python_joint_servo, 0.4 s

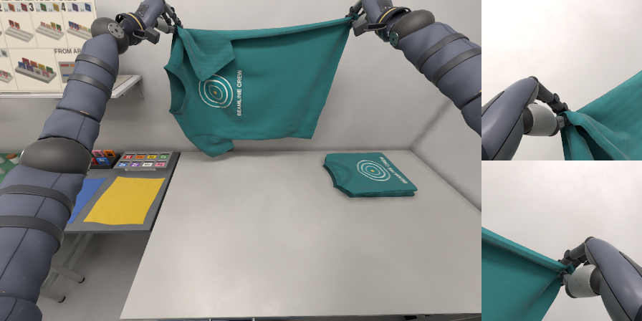R joints 104 40 -83 51 60 -14 27, 838 -345 1438, 86 8 -50, 50 5 87, 0, tips 12 53 118, 23 55 125, 3 60 126, -12 51 122, -28 53 110. L joints 85 23 -35 50 76 -28 -25, 836 201 1432, 80 -37 -47, -43 20 -88, 0, tips 16 -40 125, 22 -52 126, 9 -52 126, -13 -47 122, -27 -49 109. Torso joints 776. Base. Head 0 42. Camera 134 0 1494, 74 0 -67, 0 -100 0
right.servo_j([1.816, 0.692, -1.448, 0.888, 1.052, -0.237, 0.464])
right.gripper.move(0.000)
right.move_thumb(0.012, 0.053, 0.118)
right.move_index(0.023, 0.055, 0.125)
right.move_middle(0.003, 0.060, 0.126)
right.move_ring(-0.012, 0.051, 0.122)
right.move_little(-0.028, 0.053, 0.110)
left.servo_j([1.491, 0.399, -0.611, 0.873, 1.329, -0.494, -0.431])
left.gripper.move(0.000)
left.move_thumb(0.016, -0.040, 0.125)
left.move_index(0.022, -0.052, 0.126)
left.move_middle(0.009, -0.052, 0.126)
left.move_ring(-0.013, -0.047, 0.122)
left.move_little(-0.027, -0.049, 0.109)
torso.move(0.776)
base.move(0.000, 0.000, 0.000)
head.move(-0.001, 0.735)

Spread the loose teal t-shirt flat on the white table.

right.servo_j([1.797, 0.729, -1.430, 0.950, 1.018, -0.255, 0.494])
right.move_thumb(0.020, 0.078, 0.102)
right.move_index(0.019, 0.033, 0.114)
right.move_middle(0.005, 0.045, 0.119)
right.move_ring(-0.012, 0.052, 0.122)
right.move_little(-0.028, 0.054, 0.110)
left.servo_j([1.457, 0.428, -0.619, 0.944, 1.294, -0.496, -0.373])
left.move_thumb(0.022, -0.086, 0.098)
left.move_index(0.018, -0.026, 0.113)
left.move_middle(0.005, -0.038, 0.118)
left.move_little(-0.027, -0.050, 0.109)
